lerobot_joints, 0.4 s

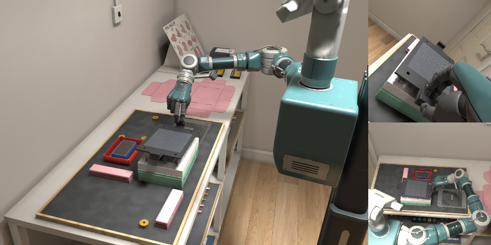R joints 78 63 -84 89 138 -73 -83, 489 -189 129, -4 28 -96, -15 95 28, 7, tips 16 39 123, 23 61 125, 6 60 125, -10 43 56, -22 42 51. Torso joints 650. Base. Camera 20 855 743, 35 -81 -48, -91 -41 2
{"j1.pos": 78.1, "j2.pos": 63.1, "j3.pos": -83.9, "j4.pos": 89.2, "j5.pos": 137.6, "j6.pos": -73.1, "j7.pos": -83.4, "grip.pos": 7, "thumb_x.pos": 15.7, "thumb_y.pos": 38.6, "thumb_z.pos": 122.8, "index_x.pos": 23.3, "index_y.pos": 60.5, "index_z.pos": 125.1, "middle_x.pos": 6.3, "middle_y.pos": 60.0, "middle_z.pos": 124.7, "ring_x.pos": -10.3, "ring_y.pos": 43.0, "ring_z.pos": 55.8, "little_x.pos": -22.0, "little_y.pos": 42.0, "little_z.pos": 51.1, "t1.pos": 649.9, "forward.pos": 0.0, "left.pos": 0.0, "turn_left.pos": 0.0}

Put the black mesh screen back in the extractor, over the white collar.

{"j1.pos": 77.9, "j2.pos": 62.7, "j3.pos": -83.9, "j4.pos": 88.8, "j5.pos": 137.5, "j6.pos": -73.5, "j7.pos": -83.8, "grip.pos": 0, "thumb_x.pos": 16.7, "thumb_y.pos": 51.9, "thumb_z.pos": 117.7, "index_x.pos": 21.6, "index_y.pos": 51.1, "index_z.pos": 121.1, "middle_x.pos": 5.7, "middle_y.pos": 49.7, "middle_z.pos": 119.6, "ring_x.pos": -10.0, "ring_y.pos": 42.4, "ring_z.pos": 55.8, "little_x.pos": -21.4, "little_y.pos": 41.1, "little_z.pos": 50.9, "t1.pos": 649.9, "forward.pos": 0.0, "left.pos": 0.0, "turn_left.pos": 0.0}
